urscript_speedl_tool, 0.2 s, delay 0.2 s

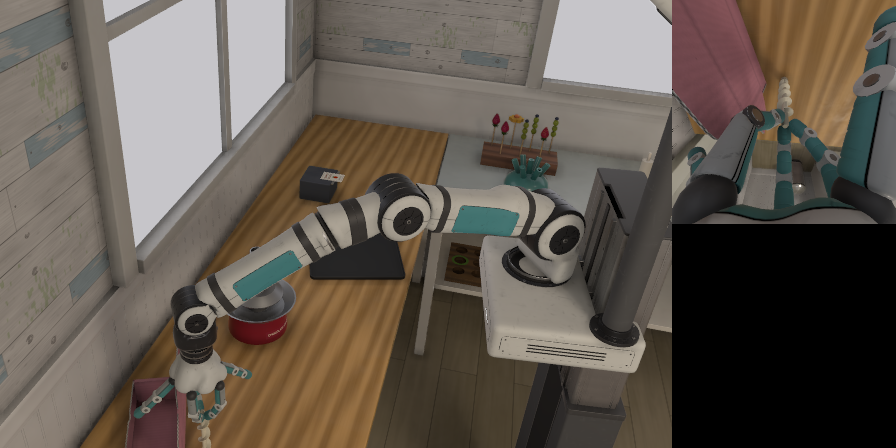R -214 1036 937, 0 100 0, 49 0 -87, 9, tips 0 -11 147, 113 -36 129, 8 11 147, -7 10 147, -112 -36 130. Base. Camera 2004, 3 53 84, 100 -5 0

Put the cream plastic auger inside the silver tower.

speedl(in_tool([0.000, 0.000, 0.000, 0.00, 0.00, 0.00]), a=5)
rq_move(255)
set_thumb([0.000, 0.040, -0.027])
set_index([-0.012, 0.003, 0.013])
set_middle([-0.015, -0.018, -0.028])
set_ring([0.018, -0.023, -0.028])
set_little([0.014, 0.004, 0.009])
set_base([0.000, 0.000, 0.00])
